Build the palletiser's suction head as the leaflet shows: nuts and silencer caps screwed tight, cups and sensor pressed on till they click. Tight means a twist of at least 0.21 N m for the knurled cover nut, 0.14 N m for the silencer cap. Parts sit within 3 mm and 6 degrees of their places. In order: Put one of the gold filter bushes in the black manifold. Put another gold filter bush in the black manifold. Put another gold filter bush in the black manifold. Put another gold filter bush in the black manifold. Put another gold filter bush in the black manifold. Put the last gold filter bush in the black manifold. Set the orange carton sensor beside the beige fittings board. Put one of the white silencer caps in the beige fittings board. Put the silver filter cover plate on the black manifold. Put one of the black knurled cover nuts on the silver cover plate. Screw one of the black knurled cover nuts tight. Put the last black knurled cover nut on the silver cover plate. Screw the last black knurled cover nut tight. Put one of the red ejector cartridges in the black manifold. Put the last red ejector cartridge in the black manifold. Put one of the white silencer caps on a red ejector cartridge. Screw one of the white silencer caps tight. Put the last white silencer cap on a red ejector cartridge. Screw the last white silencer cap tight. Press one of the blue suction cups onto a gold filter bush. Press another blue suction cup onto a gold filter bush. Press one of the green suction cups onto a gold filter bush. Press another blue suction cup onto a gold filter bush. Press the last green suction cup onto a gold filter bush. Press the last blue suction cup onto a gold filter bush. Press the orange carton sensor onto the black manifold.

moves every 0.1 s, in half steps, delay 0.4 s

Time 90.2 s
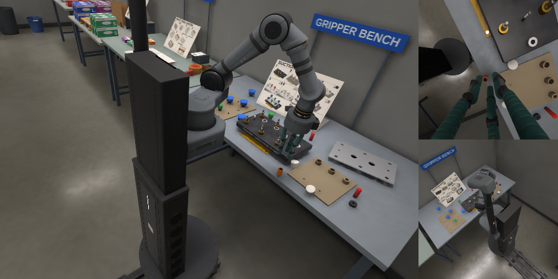C536 R591653451499600508555494583030e555538463

R500500498498500500500
hold
hold
R500516500500500500512
R500534496e500532494
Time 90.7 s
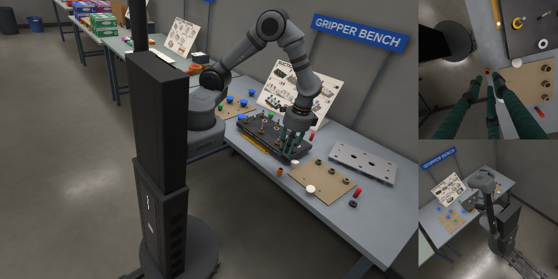C536 R591652448500600500542500591030e553536465

R500548494
R498554496
R500556494
R500554496
R498546498
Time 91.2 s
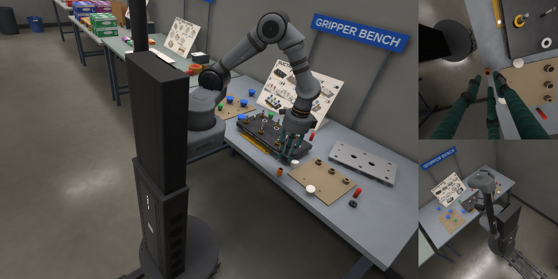C536 R591655447500600500542500591038e554540464

R498538500
R500528500
R502518500
R500508500
hold
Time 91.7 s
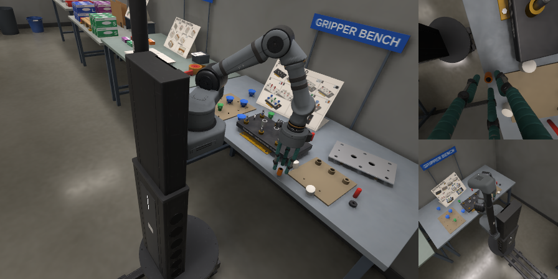C536 R590670446500600500542500591042e560549461

hold
R500500500500500500473
hold
hold
hold
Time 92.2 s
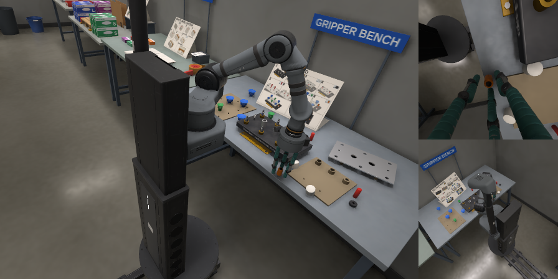C536 R590674446500600500542500591042e562552460

hold
hold
hold
R500500500500500500492
R502498500
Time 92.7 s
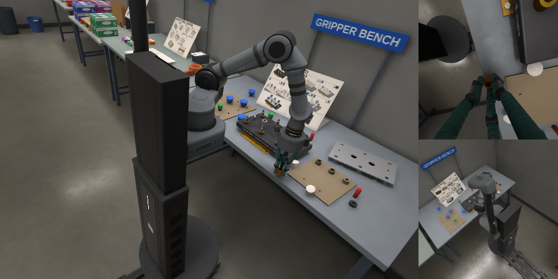C536 R590674446500600500542500591021e562552460

R502484500
R508468498
R532464492
R557472487
R579486480
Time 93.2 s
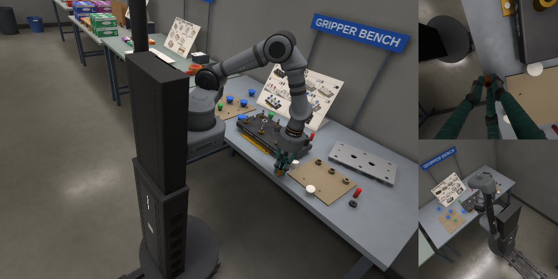C536 R591674446500600500542500591021e562552460

R593496477
R599500477
R597502477
R597502477
R597502475
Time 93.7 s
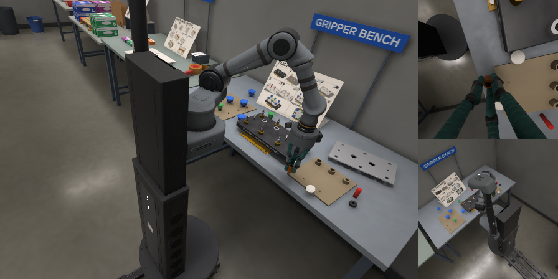C536 R602667443499600500542501591021e566550460

R597500475
R589502477
R569508484
R548514489
R526516495
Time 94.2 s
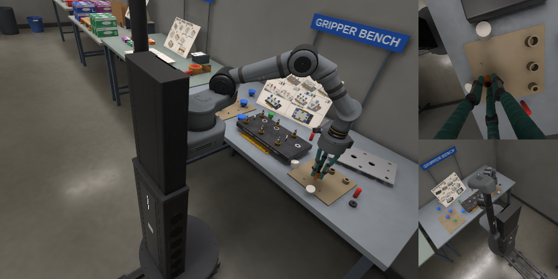C536 R628667436499600500542501591021e584561454

R510516497
R502510500
hold
hold
hold
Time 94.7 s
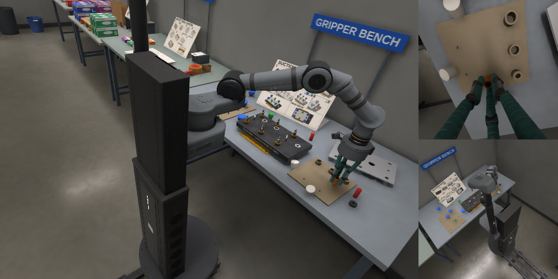C536 R645669432499600500542501591021e595571448

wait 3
R500504500
R500508498
R500510498
R500508500
R500504500
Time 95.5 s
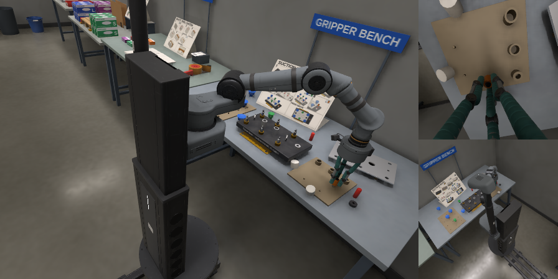C536 R645671432500600500542500591021e595571448

R500502500500500500516
hold
hold
hold
hold
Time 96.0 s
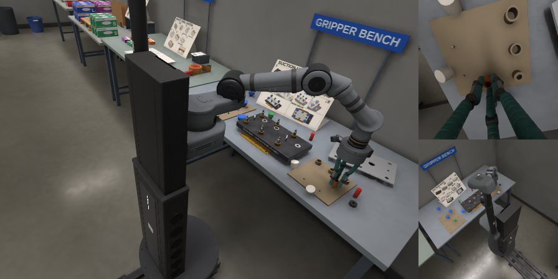C536 R645672432500600500542500591021e595572448

hold
R500498500
R500484500
R500466500
R500450500
R494442504502500500517e482468507
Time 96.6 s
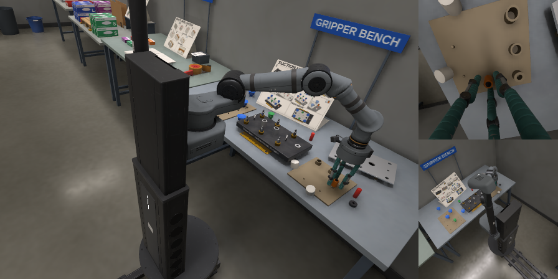C536 R645672432500600500542500591037e595572448

R475450521502500498500
R456466538502500494500
R439484553503500490500
R427496558503500490500
R423502560503500490500
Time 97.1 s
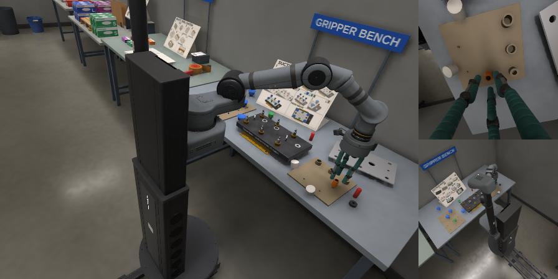C536 R645662432501600500542500591037e593566449

R423504562503500490500
R425504560503500490500
R431502556504500492500
R448508543504500494500
R467516528
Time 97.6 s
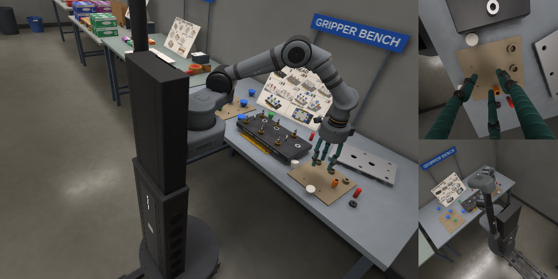C536 R628658446511599503542493591054e574553460

R487518515
R498516506
R502510502500500500500
hold
hold
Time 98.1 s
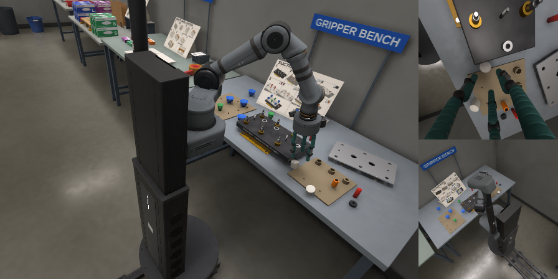C536 R612660460519598506541486590054e559547468

hold
hold
R502514500500504500509
R502528500498510500500
R504538500498510502500
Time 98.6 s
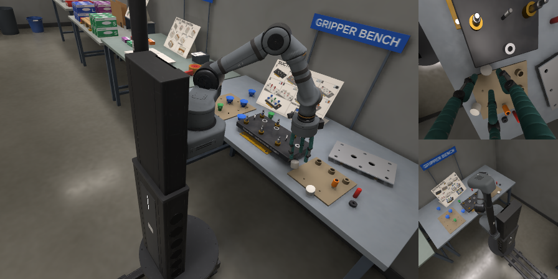C536 R612663460519598506541486590054e560548468

R504542502498508502500
R506540500
R504532500
R502522500
R502514500
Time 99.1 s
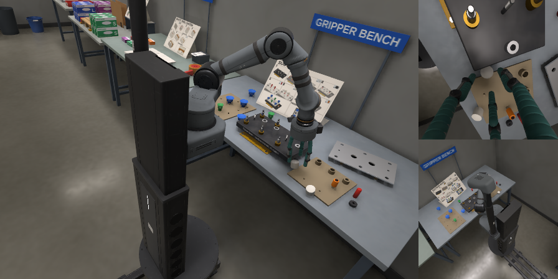C536 R613669460518598504546488588063e563551468

R502506500
hold
hold
R500500500500500500472
hold
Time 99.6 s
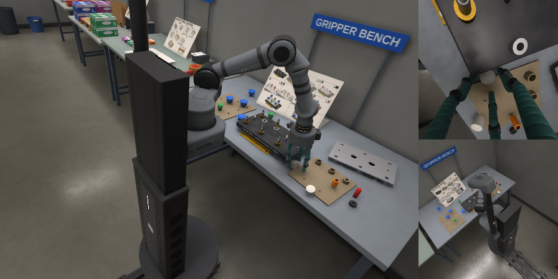C536 R614676460518598504548488587063e567557468

hold
hold
hold
hold
hold
hold
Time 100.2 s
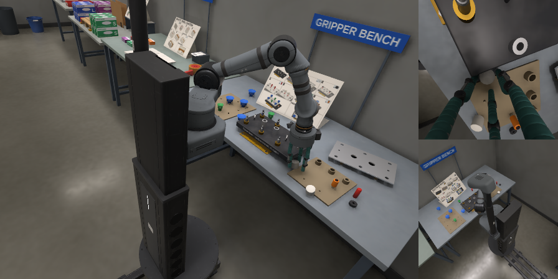C536 R614676460518598504548488587047e567557468

R500494500
R500478500
R508468496502500502490
R519468487504500506500
R541480472509498512500e538512470
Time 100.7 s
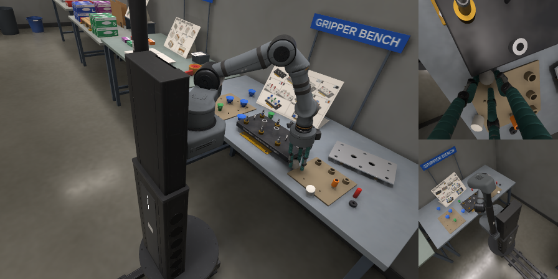C536 R614676461518598504548488587042e567557468

R562498459515498519500e569536448
R572508452519498523500e592554431
R573510450519498521500
R560512459515498515500
R541516472511500509500
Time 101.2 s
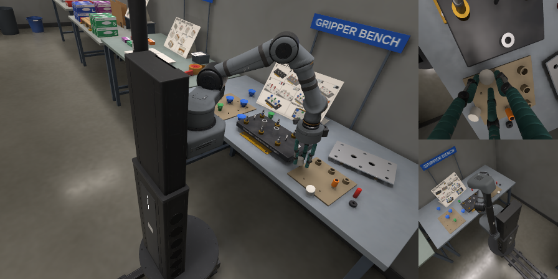C536 R618669457513599506548488587042e569555465

R523518487506500504500
R512518495
R504514500
R500506500500500500500
hold
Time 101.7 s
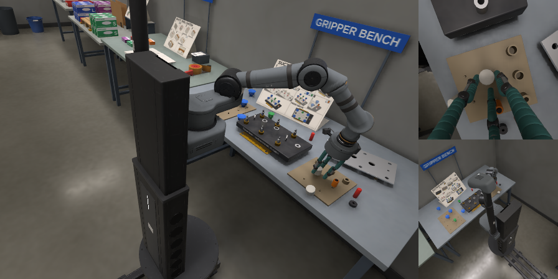C536 R635672446494598520549485586041e592569448

hold
hold
hold
hold
hold
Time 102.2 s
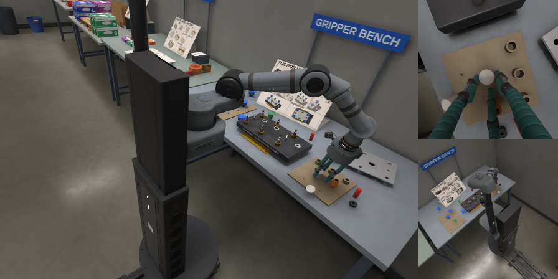C536 R636675445494597522549484586041e594572446

R494500508496500500500
R489498519492500498500
R487498523490500499500
R489498519490500501500
R493504512492500500500
R496508506
R498506502
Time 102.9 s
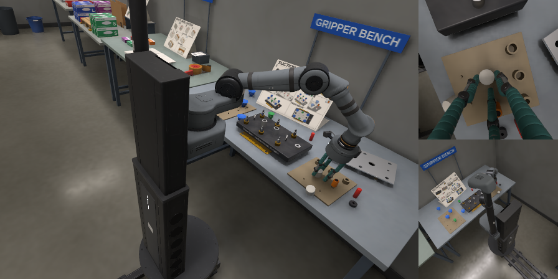C536 R635675447494598519549486586041e592571449

R500502500500500500515
hold
hold
hold
R500496500
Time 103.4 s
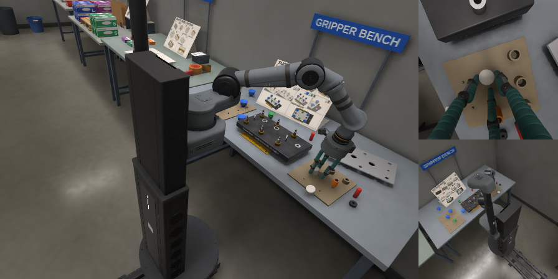C536 R633675450495599513549491587041e591570454

R502482500504500500500
R504468500508500500540
R514454505512500499540
R527450519514502497540
R546460540514504493540
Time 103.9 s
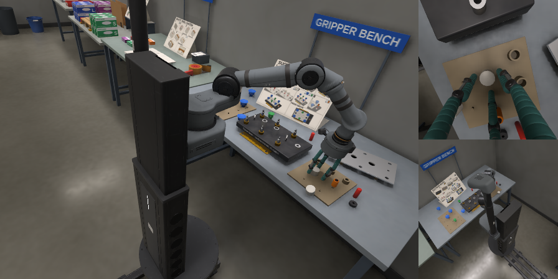C536 R633675450495599513549491587057e591570454

R561474559513506487540
R570486566511508485534
R572490568511510483500
R574490568511510483500
R574490568511508483500
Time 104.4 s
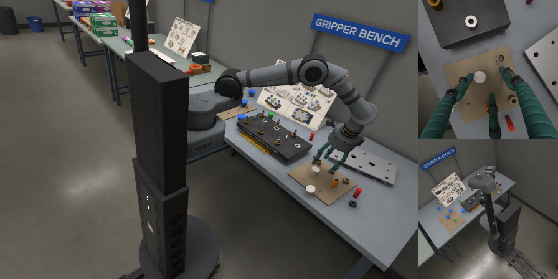C536 R639664454498597524550481585077e591566452

R576490568511508483500
R576490568511508483500e515536525
R574490566511508483500e511538525
R567490562511508483500
R557492551509508485500
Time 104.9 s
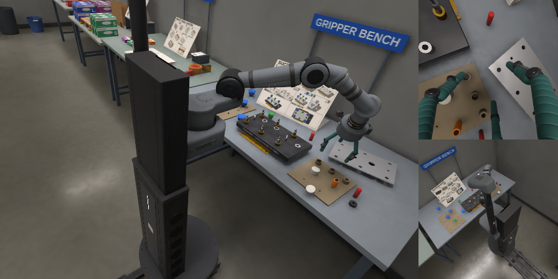C536 R659660473513594533552465578111e596570458

R542496536505506490500
R527502523504504492500
R515506511
R506504504
hold
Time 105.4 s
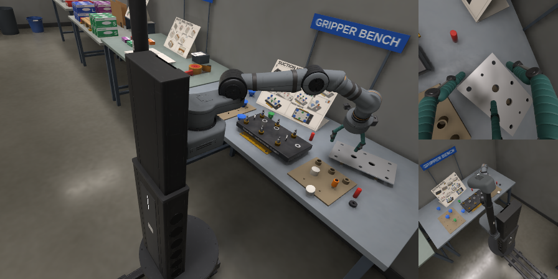C536 R677658490527588540552452571111e600580464

hold
hold
hold
R502514502
R502526504
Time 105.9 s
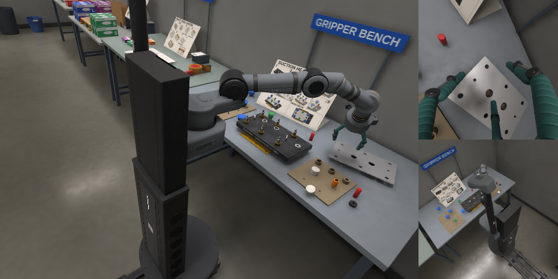C536 R681658493531586541551449569111e601582466

R502534504
R504534506500498500500
R504534506
R504530506
R504524506
R504520508
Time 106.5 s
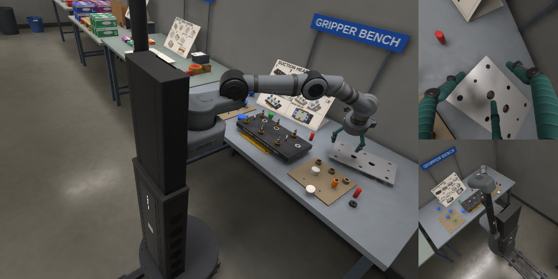C536 R681663494530586541552449569111e602585466

R506514506
R504512506500500498492
R502508500
R498502498
hold
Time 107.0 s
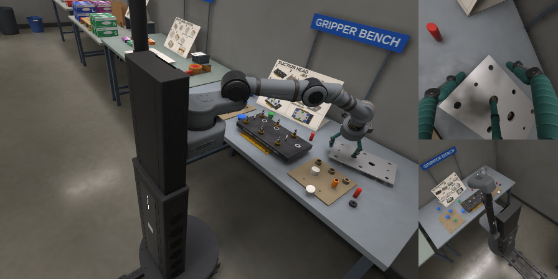C536 R683671496530586541551449569111e604592465

hold
hold
R500500500500500500488
hold
hold
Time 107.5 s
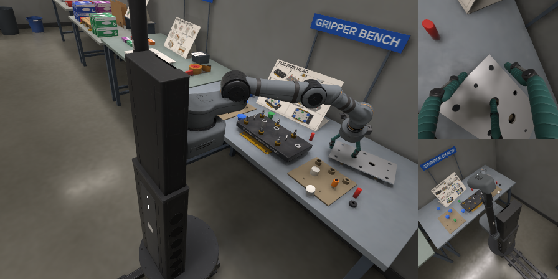C536 R683672496531586541551449569103e604593466

hold
hold
hold
hold
hold
